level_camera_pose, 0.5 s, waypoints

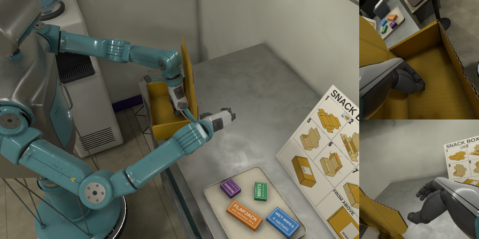R 45 785 747, -13 58 81, 99 0 16, 49, tips 15 15 125, 21 79 126, 4 79 126. L -92 925 899, -19 94 28, -52 -34 78, 0, tips 12 -42 125, 19 -47 122, 4 -47 123. Base. Camera 1788, -6 73 68, 100 8 0
R511696437487558581599500516049t500500500i500500500m500500500 L477731475481594528448466578000t500500500i500500500m500500500 B500500500

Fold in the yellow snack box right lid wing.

R495697442487558581599500515049i500501500 L477734476481594528448466578000t506469484i501512494m500506497
